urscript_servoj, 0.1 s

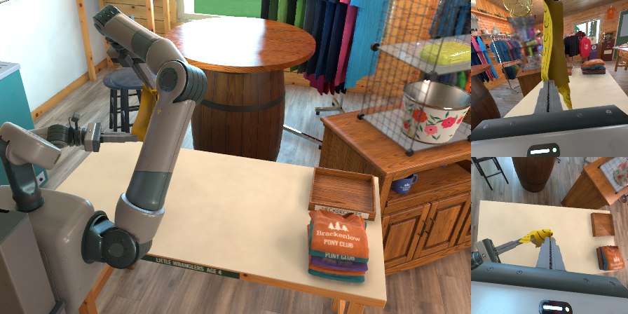R joints 154 18 -114 85 -59 97 63, 558 -127 461, 41 -23 -88, -18 -97 17, 2. L joints 79 45 -73 127 -127 21 36, 578 -35 234, 38 -92 -9, -93 -38 0, 2. Torso joints 527. Base. Camera -654 -675 1045, 82 17 -55, 22 -97 2
servoj([2.6925, 0.3055, -1.9832, 1.4807, -1.0302, 1.6898, 1.0960]) # right
rq_move(251) # right
servoj([1.3820, 0.7881, -1.2738, 2.2103, -2.2171, 0.3705, 0.6202]) # left
rq_move(251) # left
set_torso([0.527])
set_base([0.000, 0.000, 0.0000])

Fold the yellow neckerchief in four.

rq_move(250) # right
servoj([1.4143, 0.8025, -1.3013, 2.2099, -2.1720, 0.3553, 0.5963]) # left
rq_move(255) # left
set_base([0.000, 0.000, 0.0001])
